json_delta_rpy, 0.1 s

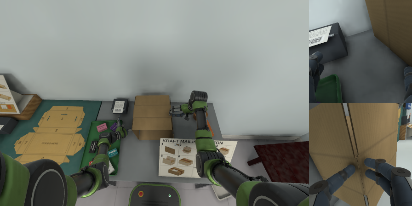R 592 -91 194, 5 76 -65, 5 65 76, 16, tips 0 -18 147, 12 15 147, -12 15 147. L 600 244 34, 93 -16 -33, -26 -92 -29, 126, tips 0 87 140, 12 -74 147, -12 -74 147. Base. Camera 106 5 977, 59 3 -81, 6 -100 0

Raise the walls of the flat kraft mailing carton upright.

{"right": {"position": {"x": -0.2, "y": 10.4, "z": -3.8}}, "left": {"thumb": {"thumb_x": 0.0, "thumb_y": -3.0, "thumb_z": 1.2}}}
